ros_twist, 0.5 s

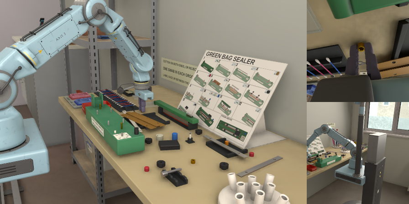R 621 186 17, -1 0 -100, 1 -100 0, 12. Base. Camera 79 -977 417, 44 85 -28, 89 -46 0

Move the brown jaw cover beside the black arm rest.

twist: {linear: {x: -0.001, y: 0.003, z: 0.013}, angular: {x: 0.00, y: 0.00, z: -0.02}}
gripper: {position: 0.027}
cmd_vel: {linear: {x: 0.000, y: 0.000}, angular: {z: 0.000}}
